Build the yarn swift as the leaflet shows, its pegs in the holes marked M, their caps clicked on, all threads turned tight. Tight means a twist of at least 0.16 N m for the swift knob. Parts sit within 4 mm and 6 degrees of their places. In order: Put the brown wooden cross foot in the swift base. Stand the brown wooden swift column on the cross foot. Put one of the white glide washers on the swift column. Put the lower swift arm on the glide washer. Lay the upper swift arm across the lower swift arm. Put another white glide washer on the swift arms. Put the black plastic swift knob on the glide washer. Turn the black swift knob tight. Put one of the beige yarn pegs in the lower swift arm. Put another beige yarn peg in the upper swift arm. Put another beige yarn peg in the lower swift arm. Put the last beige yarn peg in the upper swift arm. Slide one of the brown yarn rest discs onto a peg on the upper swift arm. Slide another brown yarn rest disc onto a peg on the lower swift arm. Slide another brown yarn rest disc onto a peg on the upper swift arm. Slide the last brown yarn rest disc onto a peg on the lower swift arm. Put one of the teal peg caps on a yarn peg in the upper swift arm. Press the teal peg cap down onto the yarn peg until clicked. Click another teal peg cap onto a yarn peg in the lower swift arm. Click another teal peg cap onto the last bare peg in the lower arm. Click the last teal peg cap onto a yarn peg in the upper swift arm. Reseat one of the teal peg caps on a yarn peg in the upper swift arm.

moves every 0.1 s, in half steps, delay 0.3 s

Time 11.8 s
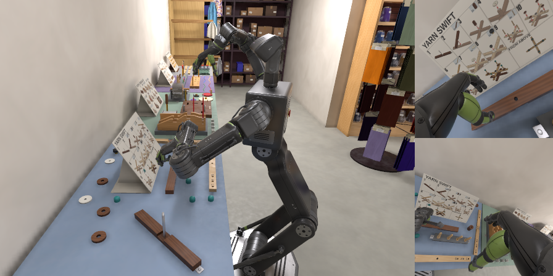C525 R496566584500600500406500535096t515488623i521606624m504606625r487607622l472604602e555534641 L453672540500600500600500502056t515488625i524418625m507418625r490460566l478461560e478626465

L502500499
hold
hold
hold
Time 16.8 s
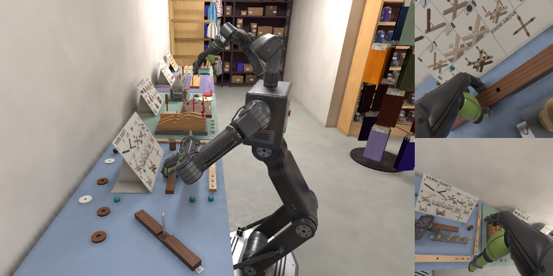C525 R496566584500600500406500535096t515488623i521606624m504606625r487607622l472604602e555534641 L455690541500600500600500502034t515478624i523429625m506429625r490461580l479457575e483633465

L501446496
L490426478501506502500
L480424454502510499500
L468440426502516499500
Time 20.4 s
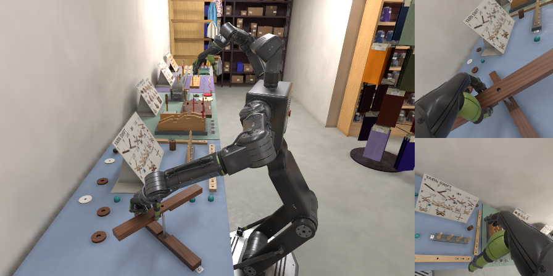C525 R496566584500600500406500535096t515488623i521606624m504606625r487607622l472604602e555534642 L452658429506599509570502429034t515478624i523429626m506429625r490461582l479456577e533582411

hold
hold
hold
hold
L503494503
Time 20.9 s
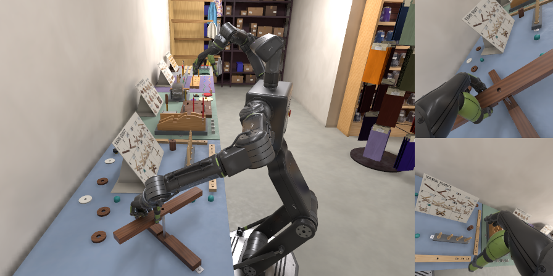C525 R496566584500600500406500535096t515488623i521606624m504606625r487607622l472604602e555534642 L452660429506599509570502429034t515478624i523429626m506429625r490461582l479456577e532582411

hold
L503496503
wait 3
L502498499501500497500
hold
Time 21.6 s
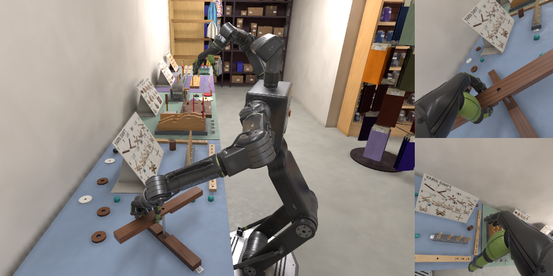C525 R496566584500600500406500535096t515488623i521606624m504606625r487607622l472604602e555534642 L452659429506599509570502429034t515478624i523429626m506429625r490461582l479456577e532582411

L500502500
L500506500
L503506501
L503504501
L503504501
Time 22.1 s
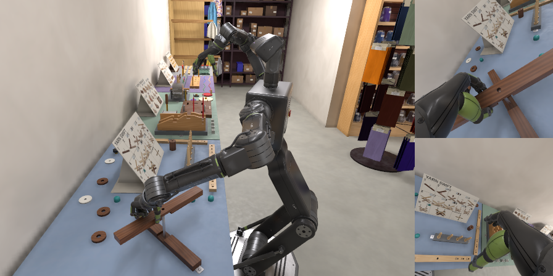C525 R496566584500600500406500535096t515488623i521606624m504606625r487607622l472604602e555534642 L452660429507599509570501429034t515478624i523429626m506429625r490461582l479456577e531583411

L503506501
L501506504
L499506504
L501506502
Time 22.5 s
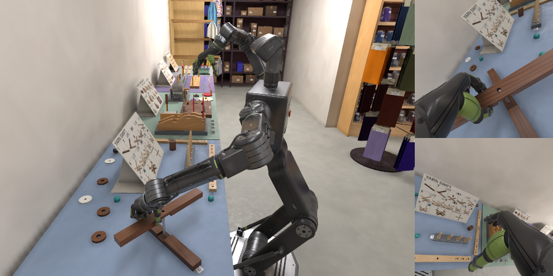C525 R496566584500600500406500535096t515488623i521606624m504606625r487607622l472604602e555534642 L452663429507599509570501429034t515478624i523429626m506429625r490461582l479456577e530583411

L503504501
L503500501
hold
hold
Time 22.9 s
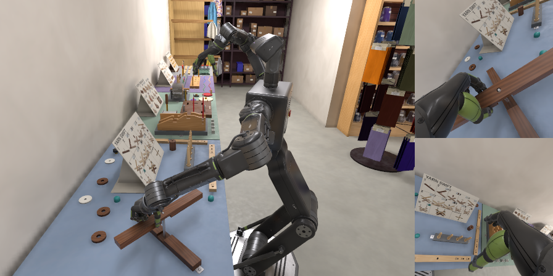C525 R496566584500600500406500535096t515488623i521606624m504606625r487607622l472604602e555534642 L452665429507599509570501429034t515478624i523429626m506429625r490461582l479456577e530584411

L503514501
L503534501
L503546501
L501550502
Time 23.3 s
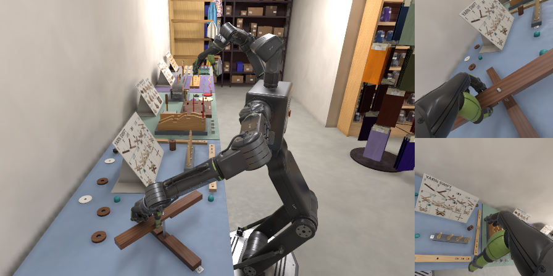C525 R496566584500600500406500535096t515488623i521606624m504606625r487607622l472604602e555534642 L452665429507599509570501429034t515478624i523429626m506429625r490461582l479456577e529584411

L502550499
L503548501
L503540501
L503530501
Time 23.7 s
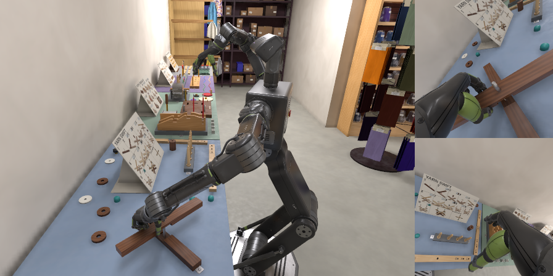C525 R496566584500600500406500535096t515488623i521606624m504606625r487607622l472604602e555534642 L452676429508599509570501429034t515478624i523429626m506429625r490461582l479456577e524587412

L503514501
hold
hold
L502498499502498499500t501479495i501502499m500501500r500501490l501505490
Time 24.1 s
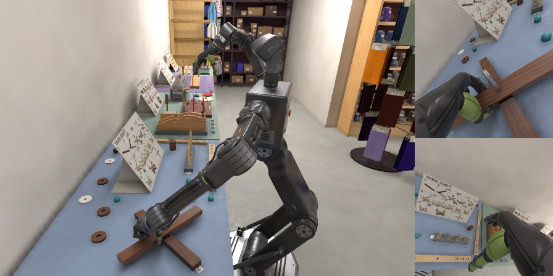C525 R496566584500600500406500535096t515488623i521606624m504606625r487607622l472604602e555534642 L452685429508599509570501429034t515478624i523429626m506429625r490461582l479456577e519589414

L502500499t500493500r500498484l500505483
L502502499
L503502501
L503502501i499505500r500500497l500500497
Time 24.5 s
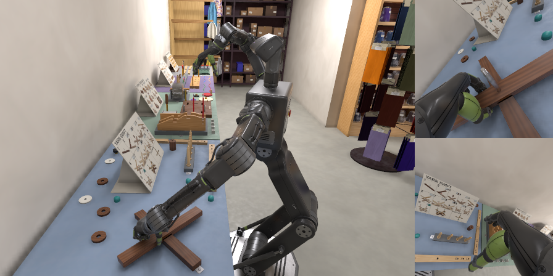C525 R496566584500600500406500535096t515488623i521606624m504606625r487607622l472604602e555534642 L452686429508599510571501429035t515477624i523427626m506427626r490462576l480458571e519590414

L503502503t501493499m500504499r500500497l500500497
L501502504500502500500
L501502504
L499502504500504500500
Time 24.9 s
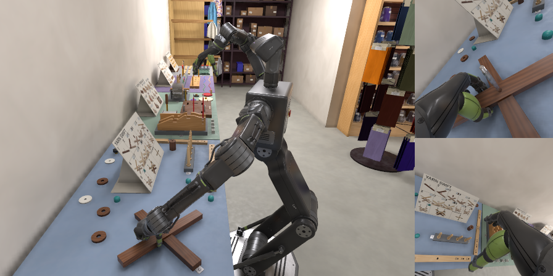C525 R496566584500600500406500535096t515488623i521606624m504606625r487607622l472604602e555534642 L452687429508599510571502429036t515479625i524427626m506427626r490460565l479461559e518590414

L499500503
L500500500
L502502499500498500500
L503502501
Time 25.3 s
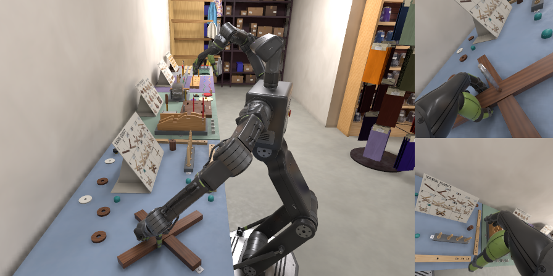C525 R496566584500600500406500535096t515488623i521606624m504606625r487607622l472604602e555534642 L452688429508599510569501428036t515479625i523428626m506428626r490460563l478461557e517591414

L503502501500498500500
hold
hold
hold
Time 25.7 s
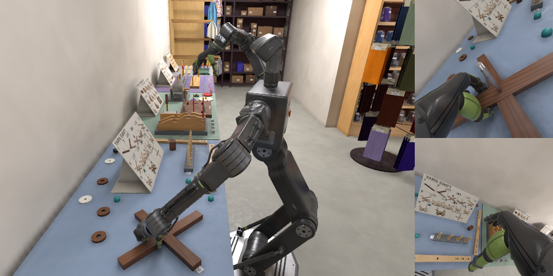C525 R496566584500600500406500535096t515488623i521606624m504606625r487607622l472604602e555534642 L452689429508599510570501429036t515479625i523428626m506428626r490460563l478461557e517592415

L503500501t501494499i500503499m500502499r500500499
Lt500498500i500501500m500501500
Lt500501500i500499500m500499500r500500501
Lt500503500i500496500m500497500r500500501
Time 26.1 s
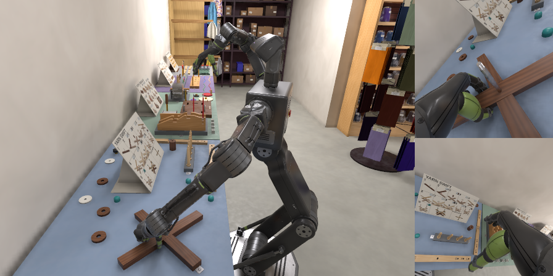C525 R496566584500600500406500535096t515488623i521606624m504606625r487607622l472604602e555534642 L452689429508599510570501429036t515479625i523428626m506428626r490460563l478461557e517592415

Lt500505500i500495500m500495500
Lm500495500r500500501l500500501
Lt500501499i500499500m500499500r500500502l500500502
Lt500499499
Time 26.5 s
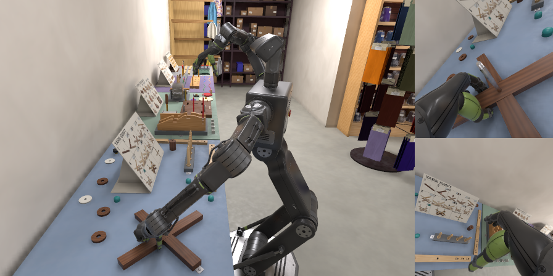C525 R496566584500600500406500535096t515488623i521606624m504606625r487607622l472604602e555534642 L452689429508599510570501429041t515481625i524426626m506426626r490460564l478461557e517592415

Lt500498499i500501499
L502496499
hold
hold
hold
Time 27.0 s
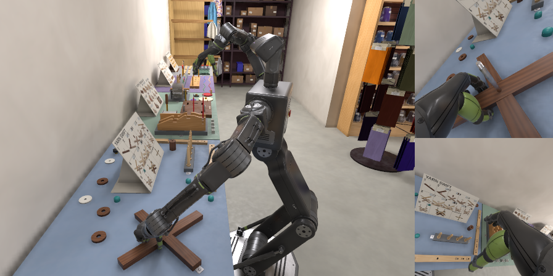C525 R496566584500600500406500535096t515488623i521606624m504606625r487607622l472604602e555534642 L452689429508599510570501429044t515483624i524424625m506424626r490460565l478461559e517592415

R508508529500504500500 L502468499t500508500i500492500m500492500
R511520557500508500500 L502438499
R515530588500512500500 L503408503t500507500
R517536606500514500500 L504388505
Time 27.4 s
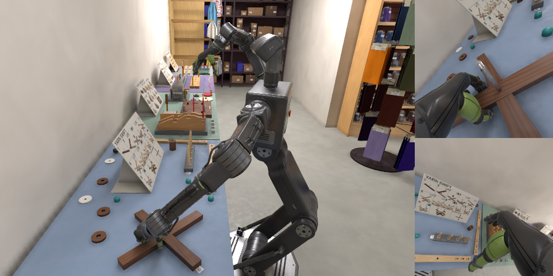C525 R496566584500600500407500536096t515488623i521606624m504606625r487607622l472604602e556535643 L452689429509599510570501429044t515482624i524424625m506424626r490460565l478461559e519591414

R518540614500514500500e556554559 L503378509
R518540614500516500500e561556553 L503380520499502498500
R516540613501516502500e561560547 L502396548
R516542615501516502500 L499416577498502501500
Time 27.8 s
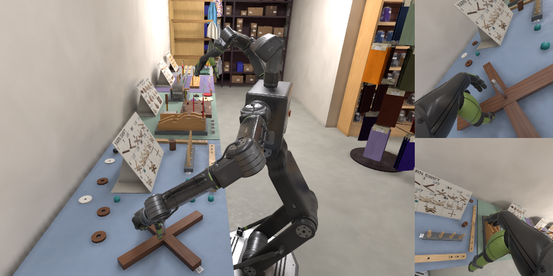C525 R499573604500600500410500544096t515488623i521606624m504606625r487607622l472604602e566546656 L452668429508599510570502429059t515490624i524416625m506416626r490460566l478461559e531587411

R516542615500516500500 L497446602498504501500
R517542617502516499500 L499472619498506501500
R515542618502516499500 L497488626
R514540616500516500500 L497496626499504503500
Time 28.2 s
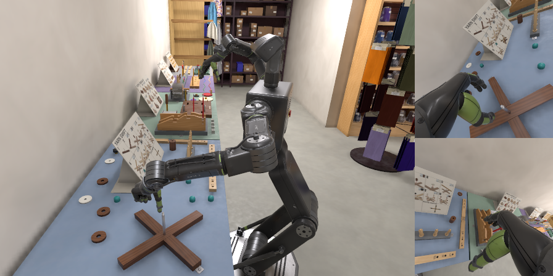C525 R502582628500600499416500554096t515488623i521606624m504606625r487607622l472604602e579560665 L452648441508599508569501428059t515490624i524416625m506416626r490460566l478461559e535585410

R516540613500516500500 L498498623499504503500
R517540611501514502500 L498498623499504503500
R515536600503514501500 L498496623499504503500
R515530586502512499500 L498496623501504502500
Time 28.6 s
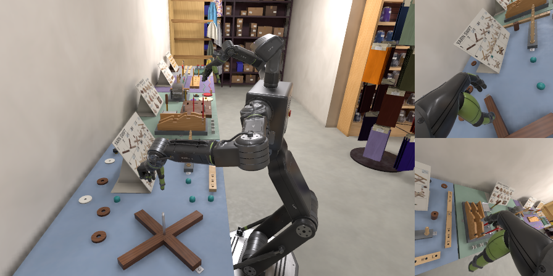C525 R505592653500600499423501564096t515488623i521606624m504606625r487607622l472604602e590573669 L451646468507600507566500425059t515490624i524416625m506416626r490460566l478461559e525585412

R509522564500510500500 L497498621501504502500
R507516546501506502500 L495500622499504503500
R504506524 L497498621499504503500e406524560
R504500505502502499500 L497496621499504503500e408520570
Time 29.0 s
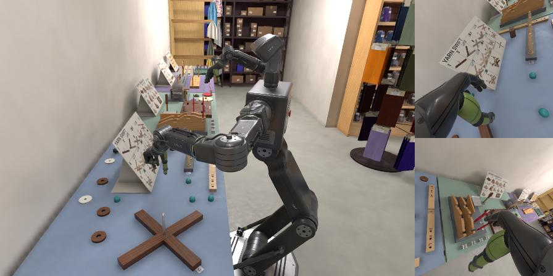C525 R508599674500600499429501571096t515488623i521606624m504606625r487607622l472604602e596579669 L450646495506600506564500423059t515490624i524416625m506416626r490460566l478461559e509591418

L497496621499504503500e411520579
L497498621499504503500e416520588
L497498621499504503500e422514594
R502498499 L499498621499504503500
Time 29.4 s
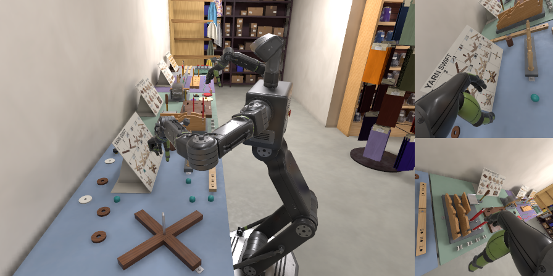C525 R509601678500600500431500572096t515488623i521606624m504606625r487607622l472604602e597580669 L449646522505600504561500421059t515490624i524416625m506416626r490460566l478461559e489596433

L499496621499504504500
L497496621499504504500
L497498620499504503500
L497498620499506503500e469500619
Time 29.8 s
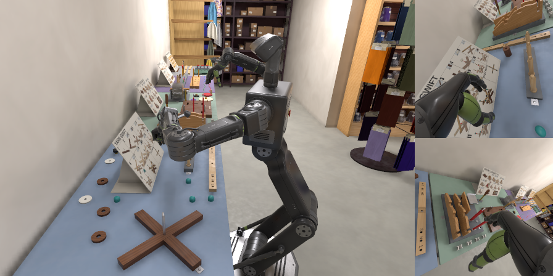C525 R509601679500600500431500573096t515488623i521606624m504606625r487607622l472604602e597580669 L448646549505600503558499419059t515490624i524416625m506416626r490460566l478461559e473599455

L497498620e478494622
L497496621501504504500
L497496621501504504500
L497498620499504503500
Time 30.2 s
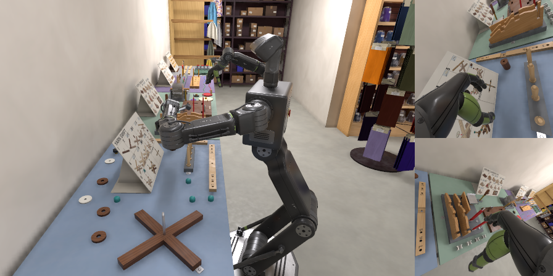C525 R509601679500600500431500573096t515488623i521606624m504606625r487607622l472604602e597580669 L446646575503600501555499417059t515490624i524416625m506416626r490460566l478461559e466600481

L497498620499506503500
L498504617501506504500
L497530602501504504500
L496560582
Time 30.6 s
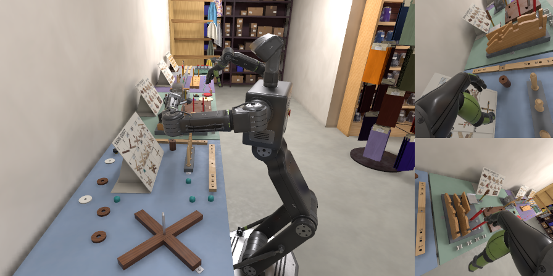C525 R509601679500600500431500573096t515488623i521606624m504606625r487607622l472604602e597580669 L446646602502600499553498415059t515490624i524416625m506416626r490460566l478461559e468599509

L496580544e539532565
L498584511
L496570495
L500550494
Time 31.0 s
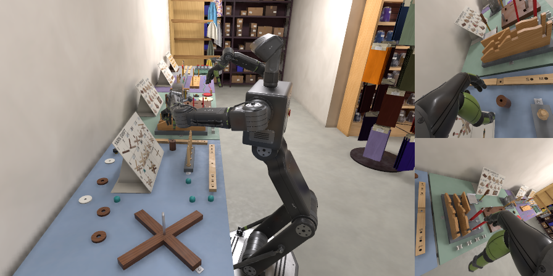C525 R509601679500600500431500573096t515488623i521606624m504606625r487607622l472604602e597580669 L445655623501600499551498414059t515490624i524416625m506416626r490460566l478461559e478604529

L501524496
hold
L501498497
hold
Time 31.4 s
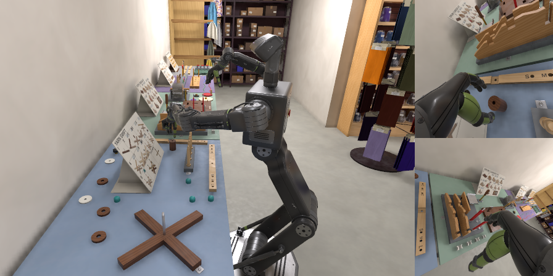C525 R508601678500600500431500572096t515488623i521606624m504606625r487607622l472604602e597580669 L445669624501600499551499414059t515490624i524416625m506416626r490460566l478461559e480609531

hold
hold
R502496495 L500498494
R502494493 L501498491
R502494493 L501498491
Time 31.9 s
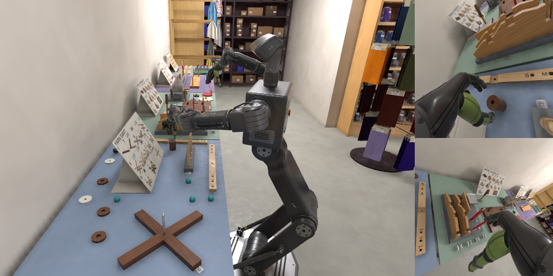C525 R509601679500600500431500573096t515488623i521606624m504606625r487607622l472604602e597580669 L445669624500600500551500414059t515490624i524416625m506416626r490460566l478461559e480609531

hold
hold
hold
L502516499501502502500
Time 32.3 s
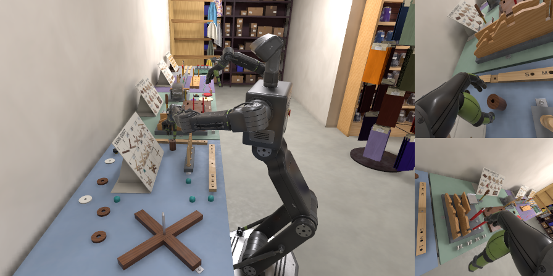C525 R509601678500600500431500572096t515488623i521606624m504606625r487607622l472604602e597580669 L444669623500600500551500414059t515490624i524416625m506416626r490460566l478461559e479610530

L502536499
L502546499
L502542499
L504534499502500499500
L501524496
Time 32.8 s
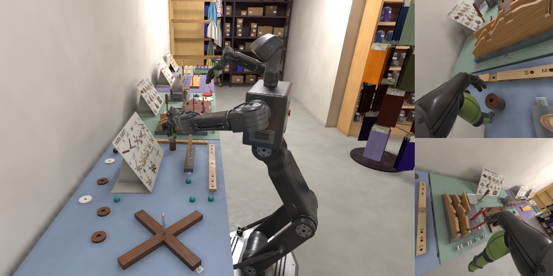C525 R509601678500600500431500572096t515488623i521606624m504606625r487607622l472604602e597580669 L444675623500600500550500413059t515490624i524416625m506416626r490460566l478461559e482613531

L501512496
hold
hold
hold
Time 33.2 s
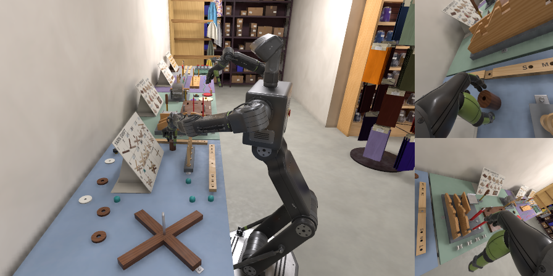C525 R509601678500600500431500573096t515488623i521606624m504606625r487607622l472604602e597580669 L444682623500600500550500413059t515490624i524416625m506416626r490460566l478461559e484616533

hold
Lt500493500i500505500m500505500
hold
Li500505500m500505500
Lt500496500i500505500m500506500
Lt500496500i500505500m500506500
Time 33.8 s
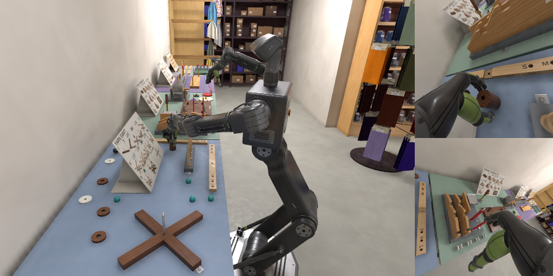C525 R509601678500600500431500572096t515488623i521606624m504606625r487607622l472604602e597580669 L444682623500600500550500413051t515486624i524420625m506419626r490460566l478461559e484616533

Li500505500m500506500
Lt500496500i500505500m500506500
Lt500496500i500504500m500506500
Lt500501500i500504500m500506500
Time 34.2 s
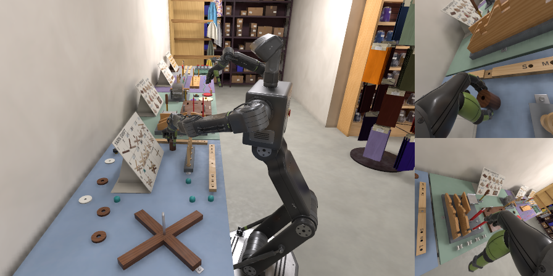C525 R509601678500600500431500572096t515488623i521606624m504606625r487607622l472604602e597580669 L444682623500600500550500413040t515481624i524425625m506426626r490460566l478461559e484616533

Lt501492498m500504498
Lt502475494i499510498m500510496r500499498l501500498
Lt504460486i498516496m500516493r500500497
Lt504459484i498519494m499518492l501499497
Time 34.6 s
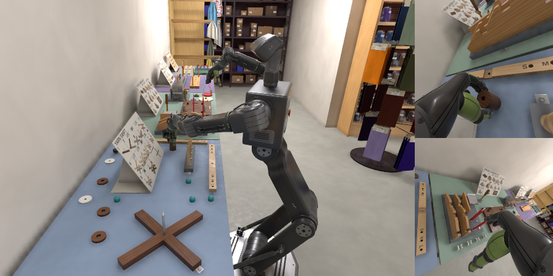C525 R509601678500600500431500572096t515488623i521606624m504606625r487607622l472604602e597580669 L444682623500600500550500413037t515482624i524429625m506431626r490460566l478461559e484616533

Lt504459483i497522493m499521491r500500497
Lr500500497l501500498
Ll500500498
Lr500500497l500500498
hold
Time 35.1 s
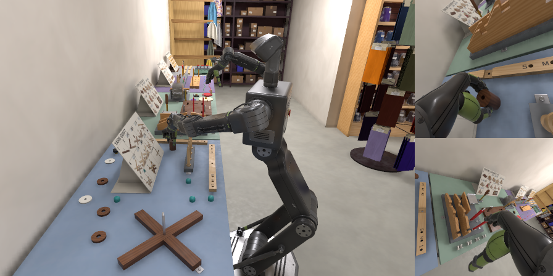C525 R509601678500600500431500572096t515488623i521606624m504606625r487607622l472604602e597580669 L444682623500600500550500413033t515477624i524429625m505431625r490460562l479460556e484616533

Lr500499497l500499498
L503496497
L504496499
Lr500499499l500499498
hold
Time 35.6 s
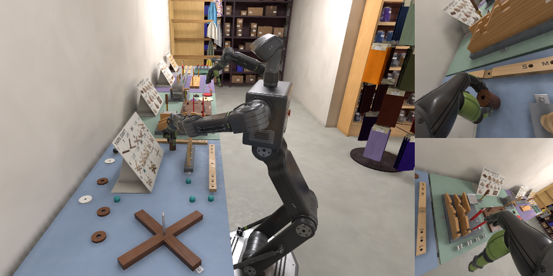C525 R509601678500600500431500573096t515488623i521606624m504606625r487607622l472604602e597580669 L445682623500600500550500413033t515477624i524429625m505431625r490459558l478459553e484616533

hold
L502470495r499499499
L502444489
L503438459500496500500e454470446
L506450426500494500500e444474411
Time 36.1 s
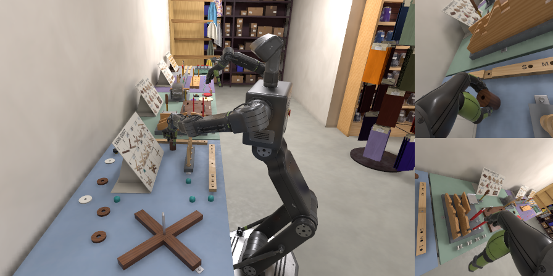C525 R509601678500600500431500573096t515488623i521606624m504606625r487607622l472604602e597580669 L445682624500600500550500413033t515477624i524429625m505431625r490458557l478458551e483615532

L505462397500492500500
L507474384499492498500
L508480377499490498500
L508482377499490498500e481492382
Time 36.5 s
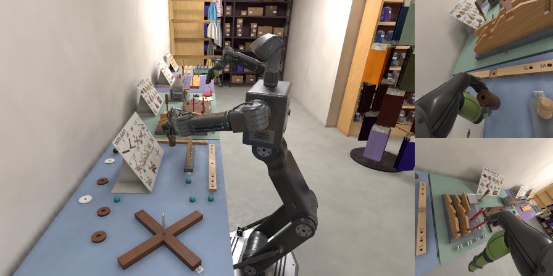C525 R509601678500600500431500572096t515488623i521606624m504606625r487607622l472604602e597580669 L445670614499600501553501415033t515477624i524429625m505431625r490458556l478458551e472610514

L508482377499490498500e489488383
L509482378499490498500e499488386
L508484377499490498500e508488389
L506482377499492498500e517484390
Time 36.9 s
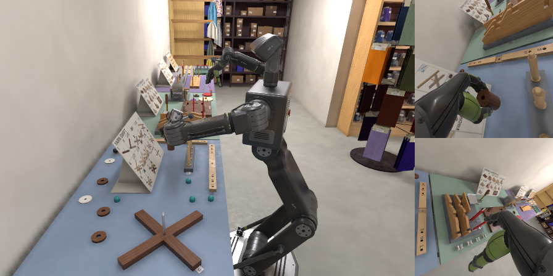C525 R509601678500600500431500572096t515488623i521606624m504606625r487607622l472604602e597580669 L446666588499600501559501419033t515477624i524429625m505431625r490458556l478458551e468609488

L506482377499492498500e526482392
L506482377499490498500e535480393
L506482377499490498500e544476394
L506482377499490498500
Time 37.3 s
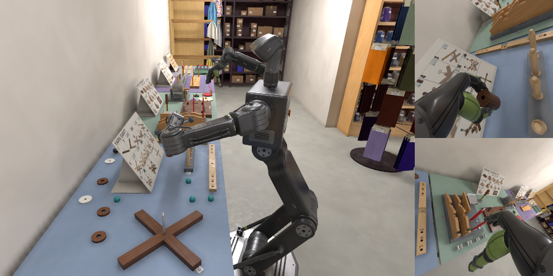C525 R509601678500600500431500572096t515488623i521606624m504606625r487607622l472604602e597580669 L448662562499600501564501423033t515477624i524429625m505431625r490458556l478458551e471606463

L507482379499492498500
L507482379499492498500
L507482379500490500500
L507482379500490500500
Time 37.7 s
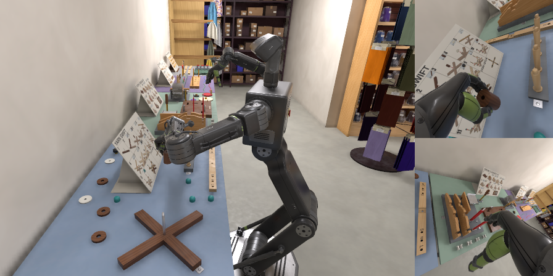C525 R509601678500600500431500573096t515488623i521606624m504606625r487607622l472604602e597580669 L449658536500600501570501428033t515477624i524429625m505431625r490458556l478458551e483600440

L508482381499490498500
L508482381499490498500
L508482381500490500500
L508482381500492500500t505460484i497523493m500520492r500499500
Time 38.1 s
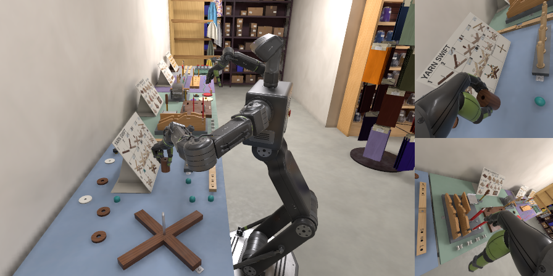C525 R509601678500600500431500572096t515488623i521606624m504606625r487607622l472604602e597580669 L451654510499600501575501433033t515477624i524429625m505431625r490458556l478458551e502594422

L506480382500492500500
L506480382500490500500e593478474
L508480381499490498500
L508482381501490497500
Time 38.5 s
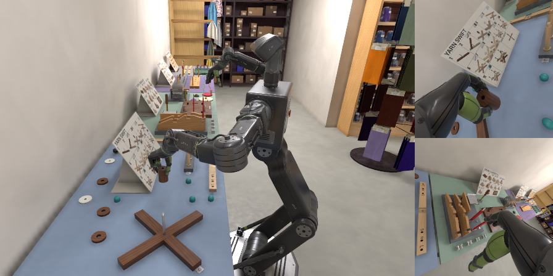C525 R509601678500600500431500573096t515488623i521606624m504606625r487607622l472604602e597580669 L452651484499600501579501439033t515477624i524429625m505431625r490457556l478458551e523586412

L506482382500492500500
L505482384500492500500e558496497
Re504494499 L507482396500492500500e544506500
L505486410500492500500
